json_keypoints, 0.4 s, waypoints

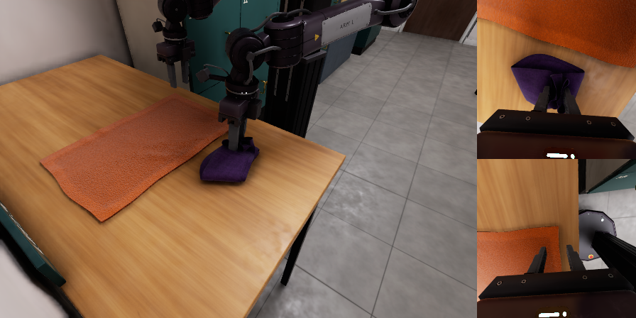R 280 -152 861, 7 1 -100, -98 -20 -7, 40. L 330 192 851, 10 2 -99, -91 -41 -10, 27. Base. Camera 636 546 1227, -49 -55 -68, -76 65 2
{"right": {"points": [272.3, -152.9, 980.4, 309.5, -145.7, 862.7, 251.1, -157.9, 858.7]}, "left": {"points": [317.4, 188.8, 970.2, 308.4, 182.2, 848.5, 350.9, 201.3, 853.3]}, "base": [0.0, 0.0, 0.000]}

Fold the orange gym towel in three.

{"right": {"points": [272.3, -153.0, 980.4, 309.4, -145.8, 862.6, 251.0, -158.1, 858.6]}, "left": {"points": [280.4, 172.3, 981.0, 269.9, 165.3, 859.1, 315.2, 185.3, 864.2]}}
